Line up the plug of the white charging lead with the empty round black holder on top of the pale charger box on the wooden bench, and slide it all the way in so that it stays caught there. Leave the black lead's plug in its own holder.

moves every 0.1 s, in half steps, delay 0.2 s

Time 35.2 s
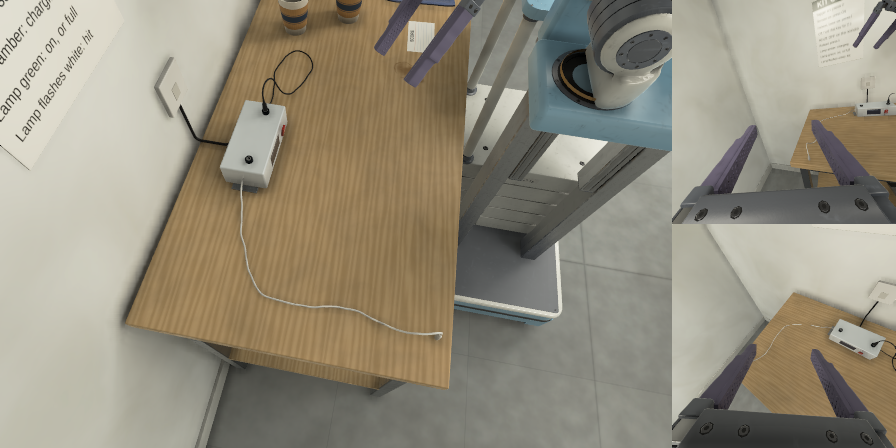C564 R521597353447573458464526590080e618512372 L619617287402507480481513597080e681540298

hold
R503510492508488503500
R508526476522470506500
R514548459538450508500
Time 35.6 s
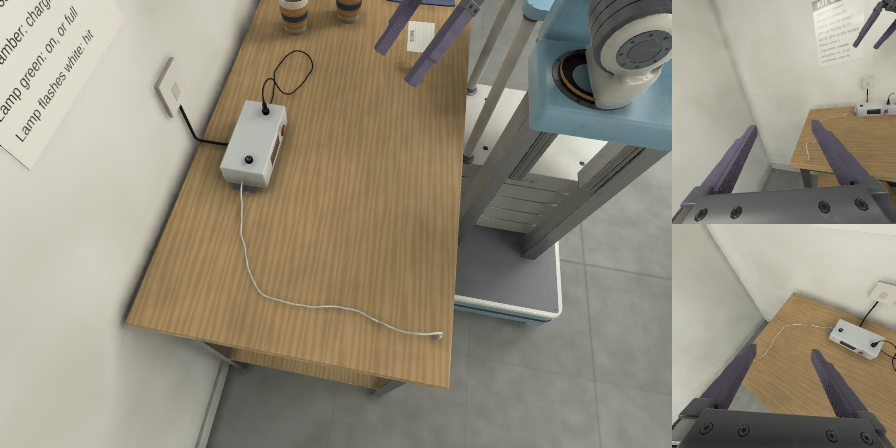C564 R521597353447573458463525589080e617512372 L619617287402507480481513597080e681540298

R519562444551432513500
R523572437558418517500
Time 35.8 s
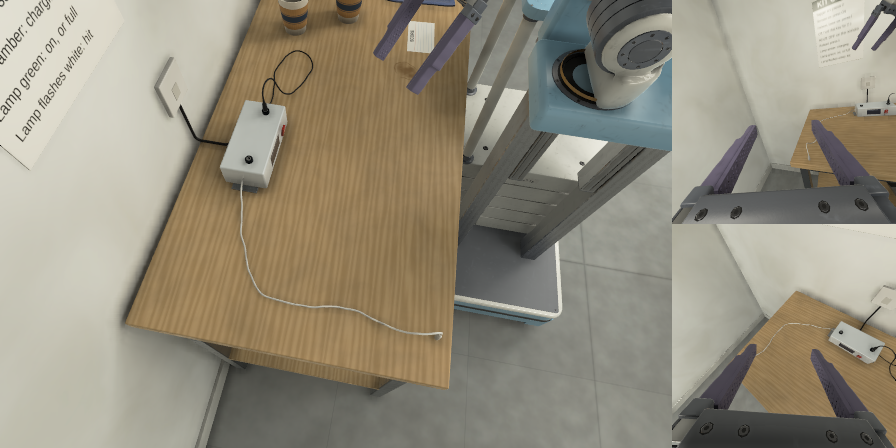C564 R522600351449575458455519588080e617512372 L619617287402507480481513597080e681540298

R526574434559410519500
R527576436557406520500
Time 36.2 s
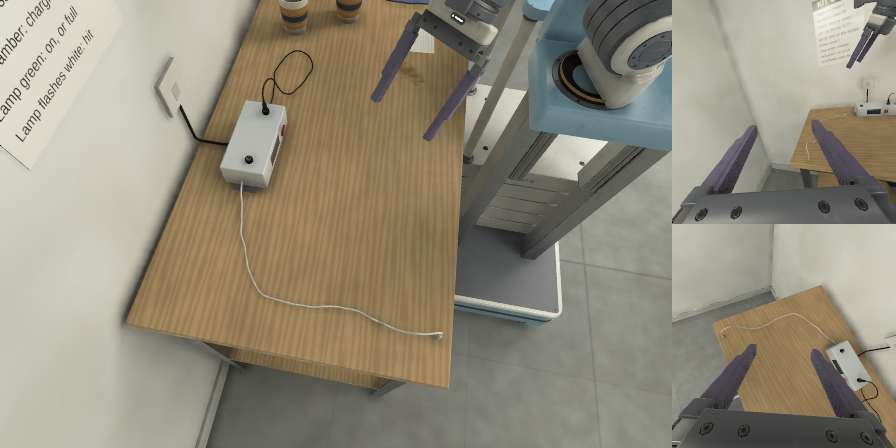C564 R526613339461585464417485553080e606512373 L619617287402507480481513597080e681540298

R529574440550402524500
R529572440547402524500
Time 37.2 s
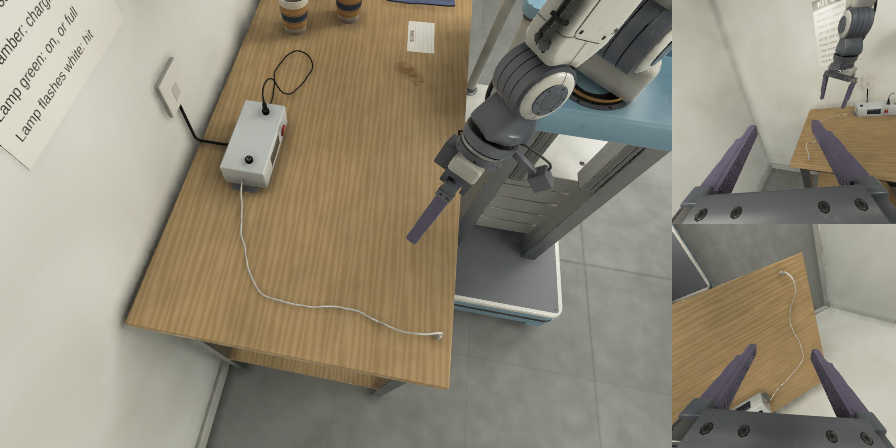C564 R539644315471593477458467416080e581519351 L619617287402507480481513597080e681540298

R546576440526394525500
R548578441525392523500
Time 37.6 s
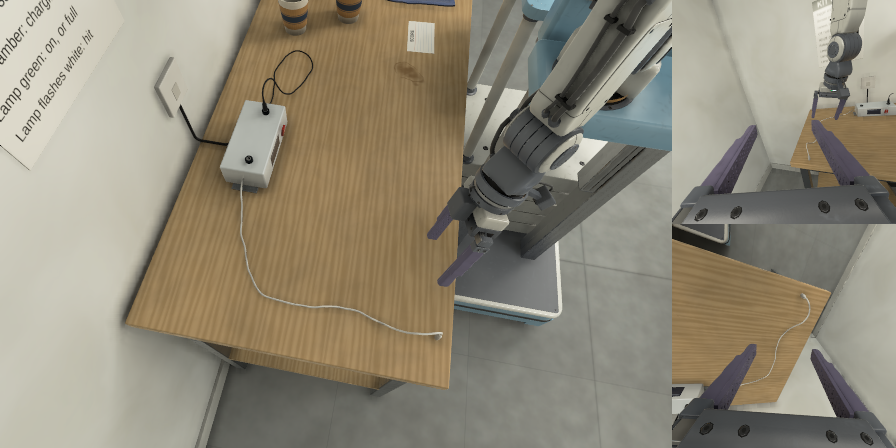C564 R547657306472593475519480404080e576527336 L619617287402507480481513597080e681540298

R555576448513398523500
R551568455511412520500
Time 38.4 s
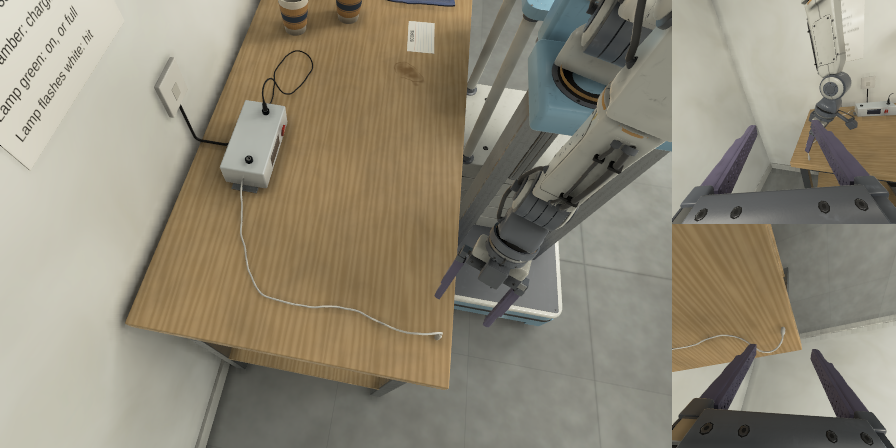C564 R559675293480592466586500449080e574543317 L619617287402507480481513597080e681540298

hold
hold
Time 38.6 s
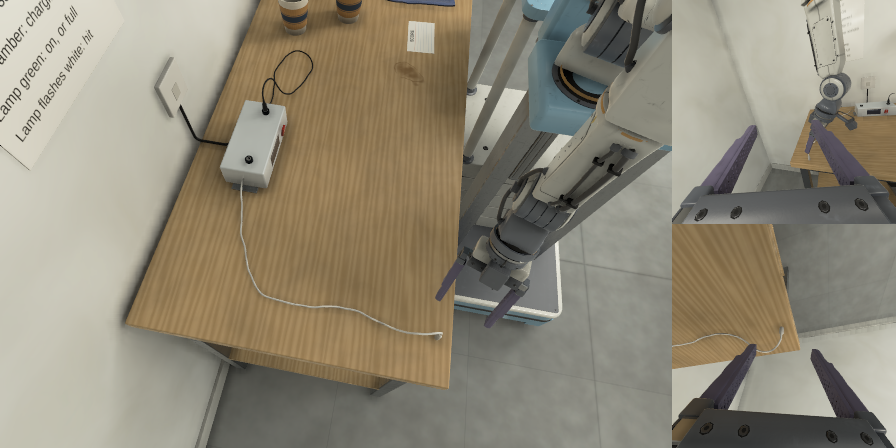C564 R560675293480592465587500450080e574543317 L619617287402507480481513597080e681540298

hold
R492526497500502500460
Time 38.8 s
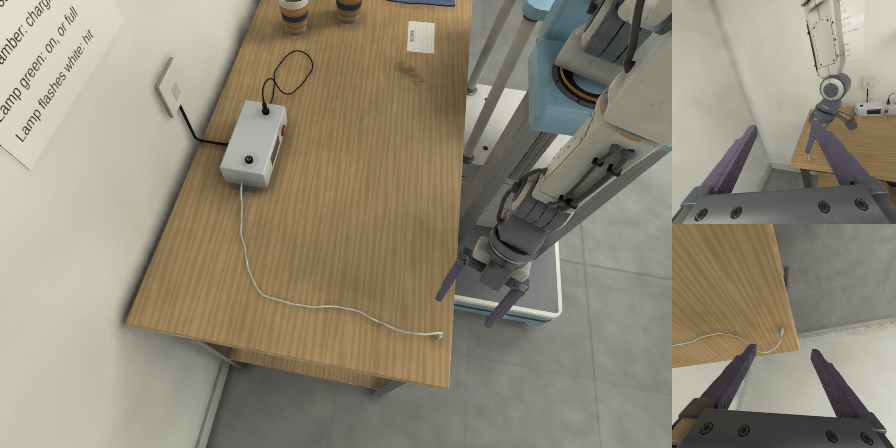C564 R560675293480592465587500451080e574543317 L619617287402507480481513597080e681540298

R485554492500502500460
R479580484500502500479
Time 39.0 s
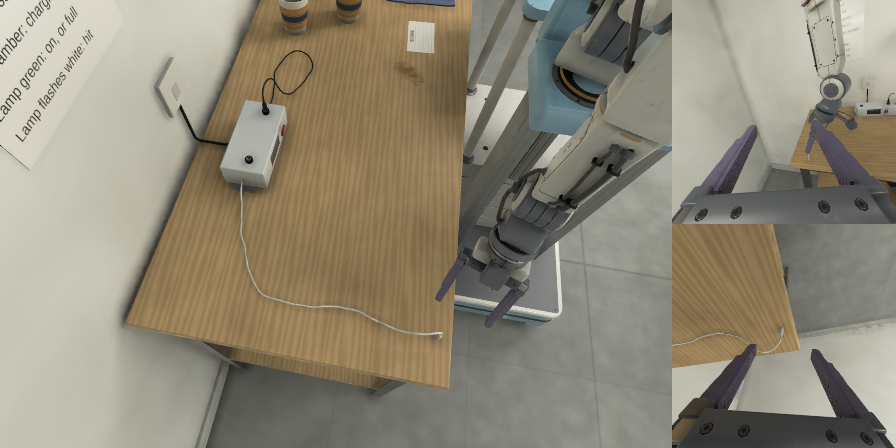C564 R559676293480592465587500450059e573544316 L619617287402507480481513597080e681540298

R477586475500502500500
R481578474
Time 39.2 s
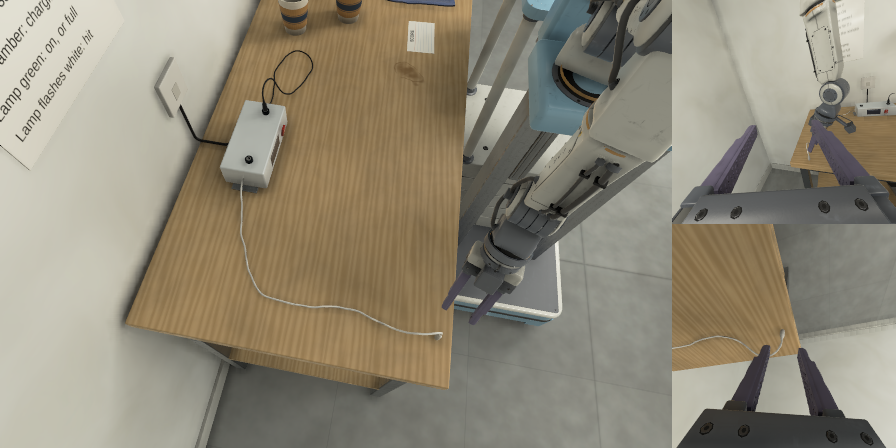C564 R558682292480592466587500450038e570550313 L619617287402507480481513597080e681540298

R484564477500502500500
R491544484
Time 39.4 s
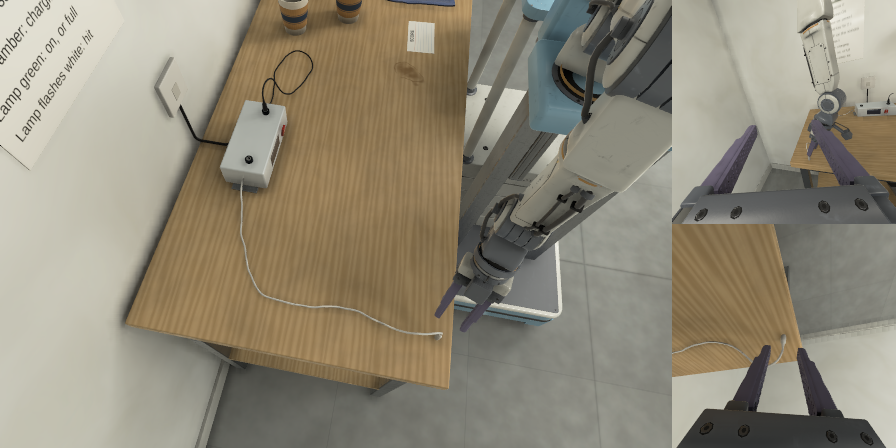C564 R556689289480592466586500449038e568557310 L619617287402507480481513597080e681540298

R495526491
hold
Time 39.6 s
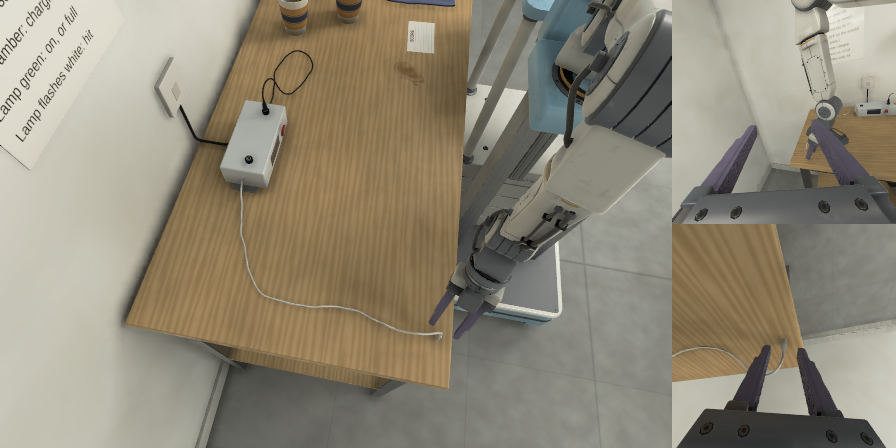C564 R555694288480592466586500449038e567562308 L619617287402507480481513597080e681540298

R499504499
hold
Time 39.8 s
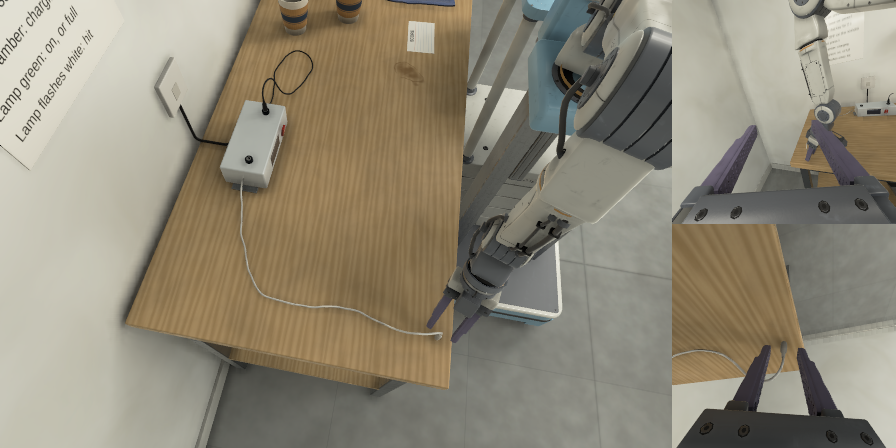C564 R555695287480592466586500449038e567563308 L619617287402507480481513597080e681540298

hold
R500500500
hold
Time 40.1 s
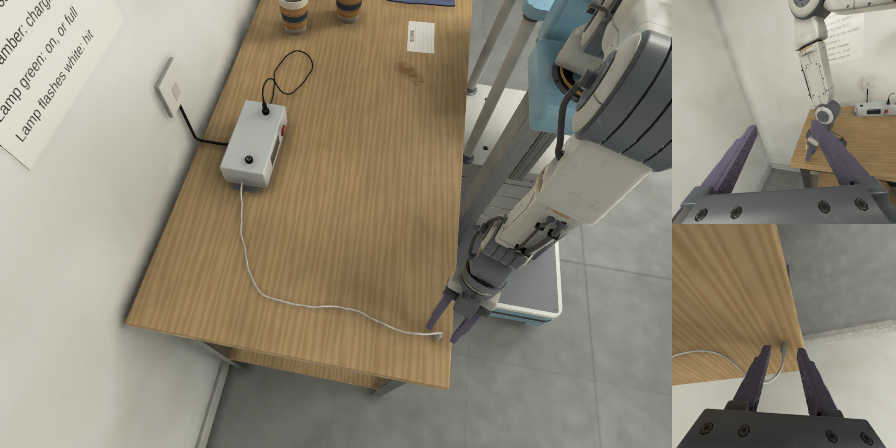C564 R555696287480592466586500449038e567563307 L619617287402507480481513597080e681540298

hold
R499510496500500500493
R495518491500500500488
R493522490
R493520490
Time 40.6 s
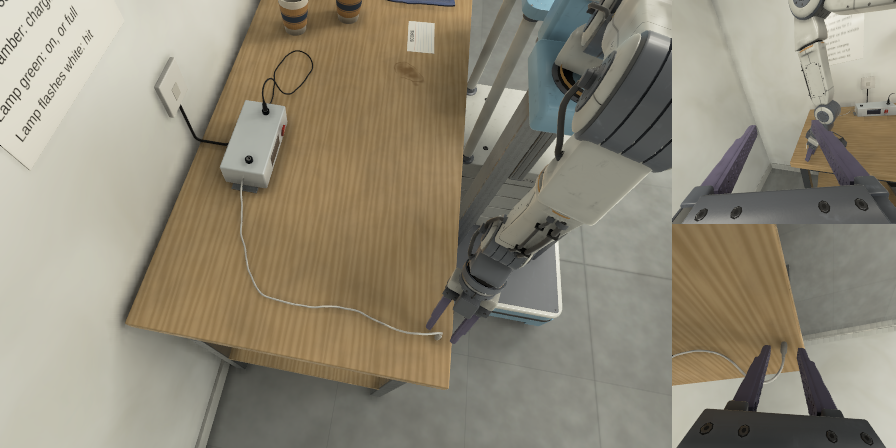C564 R554696287480592466586500449026e567565307 L619617287402507480481513597080e681540298

R496514493
hold
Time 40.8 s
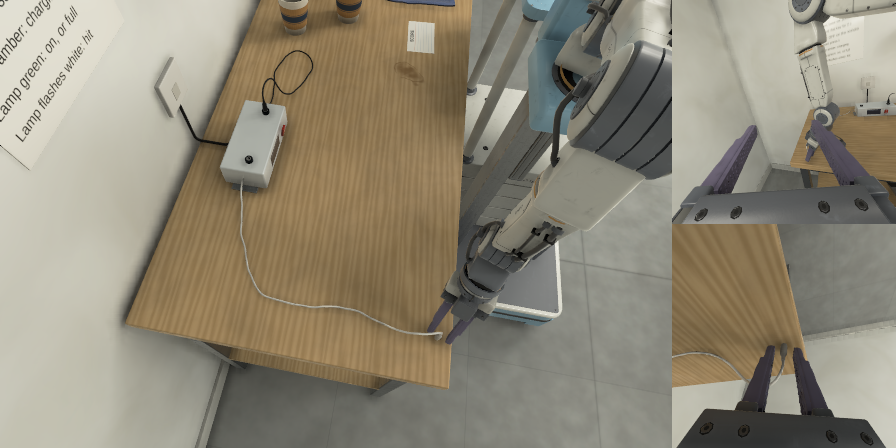C564 R554698286480592466586500449026e566566307 L619617287402507480481513597080e681540298

hold
R500500500500500500474
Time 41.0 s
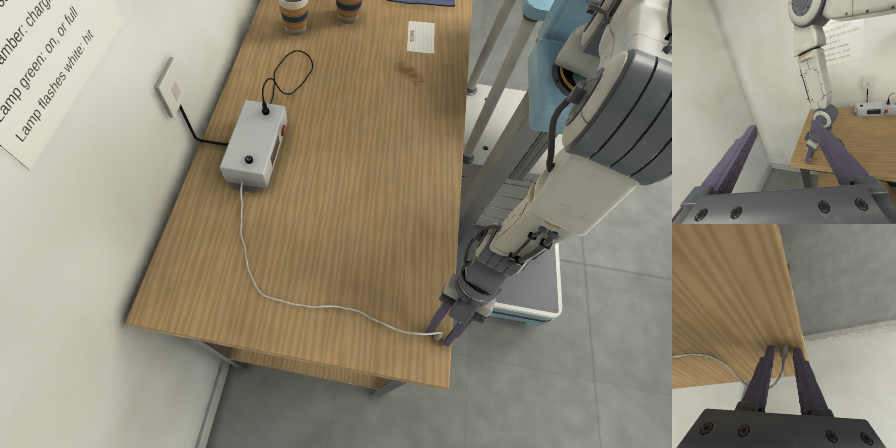C564 R553699285480592466586500449026e566567306 L619617287402507480481513597080e681540298

hold
hold
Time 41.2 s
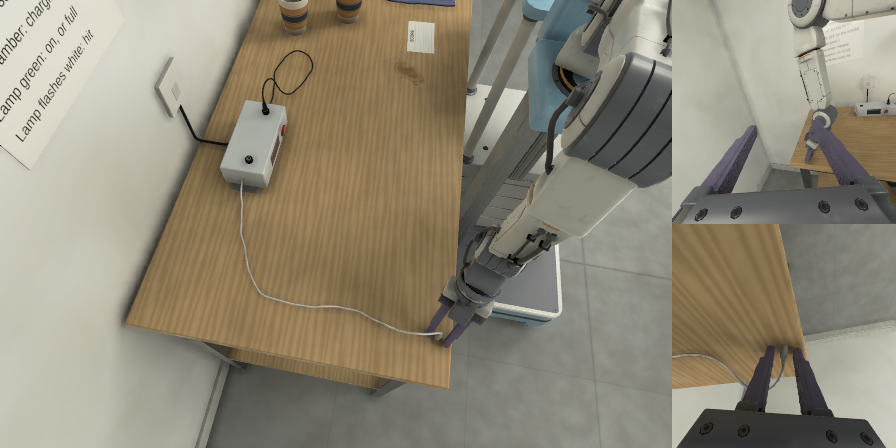C564 R553700285480592466586500449024e566568306 L619617287402507480481513597080e681540298

hold
hold
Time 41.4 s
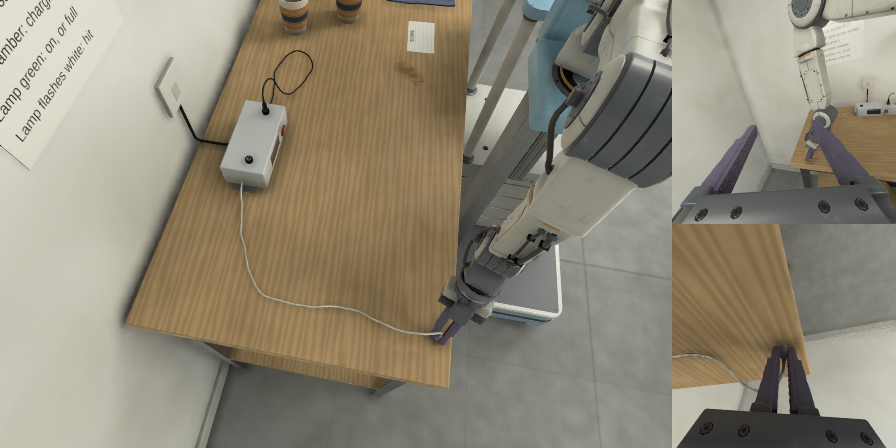C564 R553700285480592466586500449009e566568306 L619617287402507480481513597080e681540298

hold
R493472507499502501500
R484446515497506503500
R464422532499514501500
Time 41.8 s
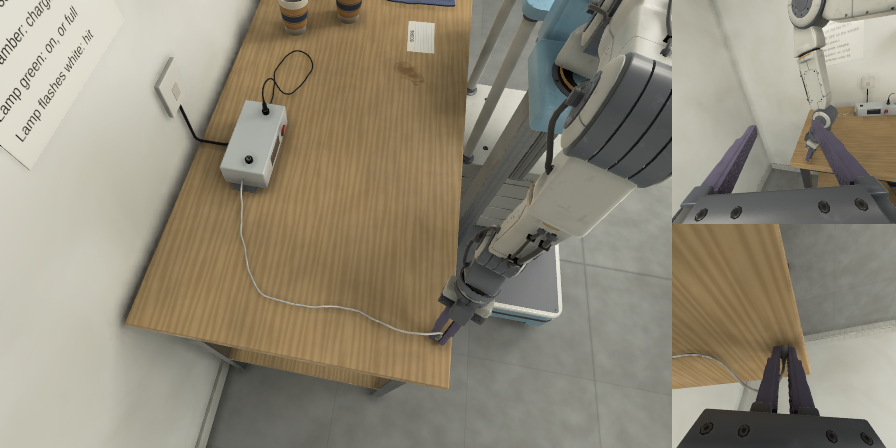C564 R553699285479592466586500449009e566567306 L619617287402507480481513597080e681540298

R445416549500522500500
R426420567501528499500
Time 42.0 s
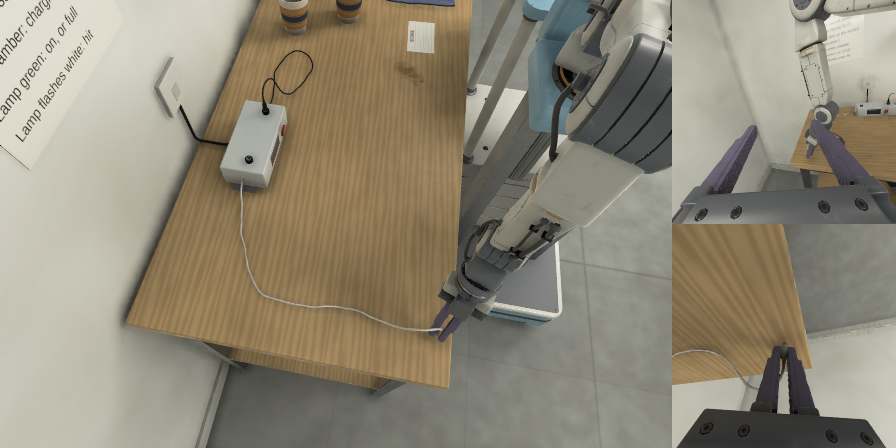C564 R551693287478591466584500446009e565561309 L619617287402507480481513597080e681540298

R414428581503534497500
R405440589503538497500
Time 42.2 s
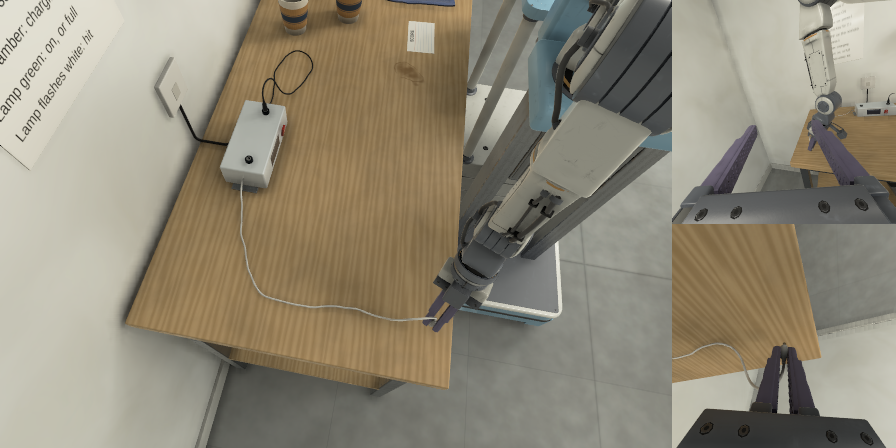C564 R545686292476591467580500440009e563554315 L619617287402507480481513597080e681540298

R400450592503538497500
R398458596503540497500
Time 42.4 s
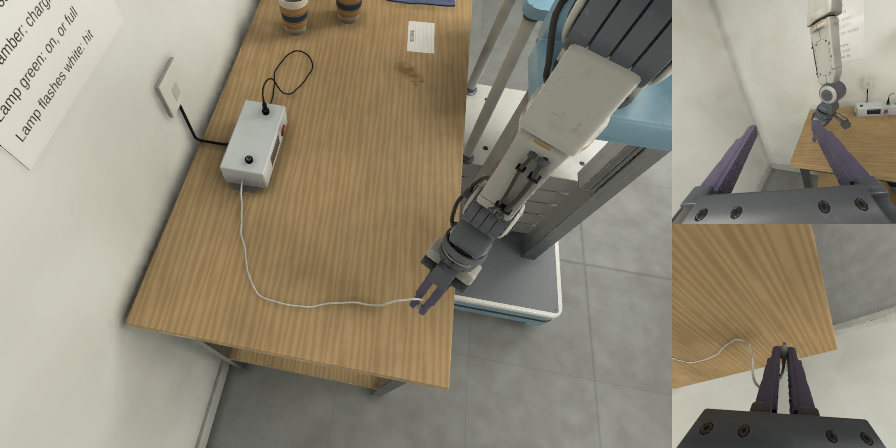C564 R538680299473592471573500432009e559549323 L619617287402507480481513597080e681540298

R397462598503540497500
R395466599503540497500
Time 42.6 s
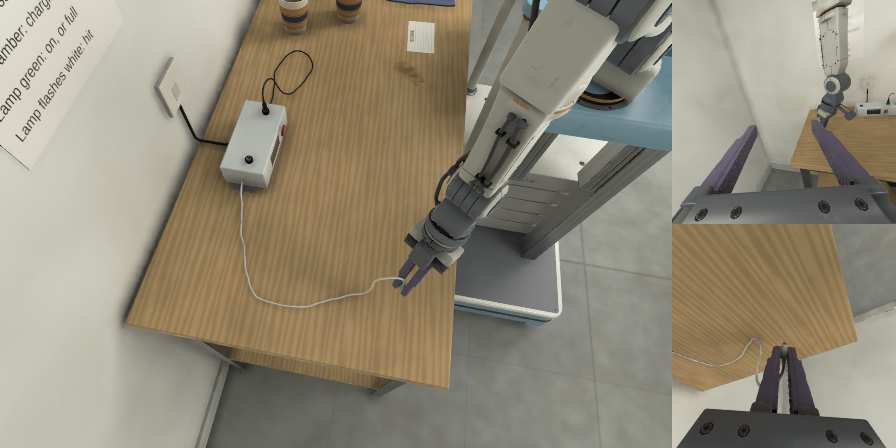C564 R531678305472592473568499426009e557547326 L619617287402507480481513597080e681540298

R394470597503538497500
R394474597503536497500
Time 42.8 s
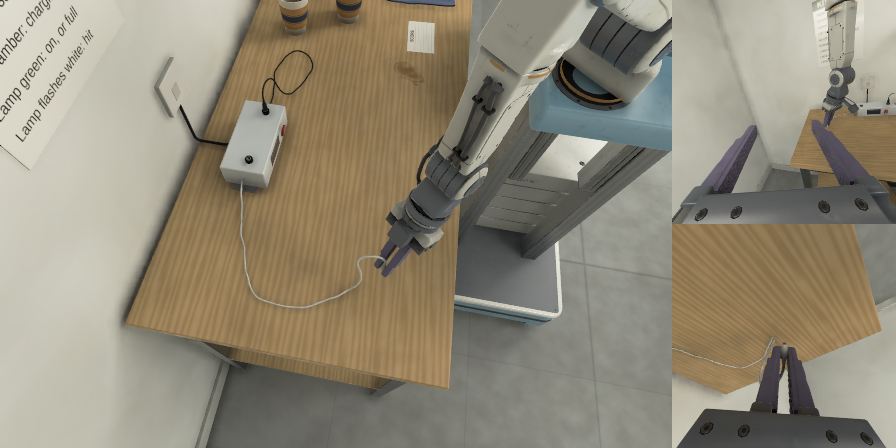C564 R521674315469593478556499417009e553543337 L619617287402507480481513597080e681540298

R394476597501536499500
R394480600503534500500
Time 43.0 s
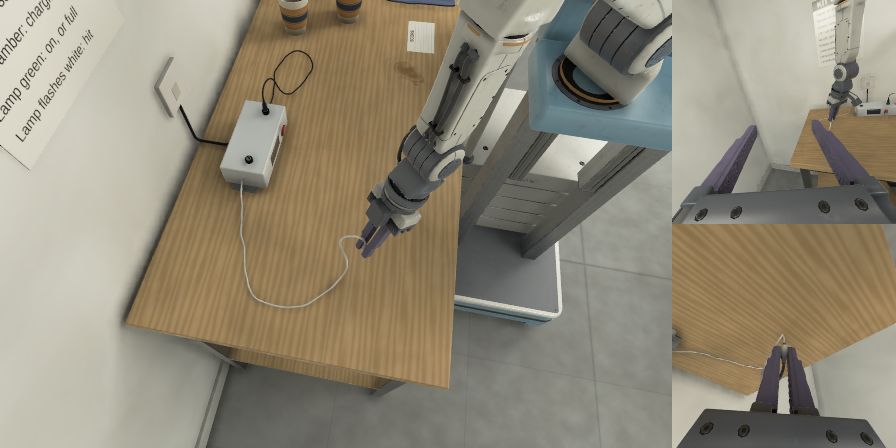C564 R514672321468593481550499413009e551542341 L619617287402507480481513597080e681540298

R394482600501534501500
R394486600501532501500
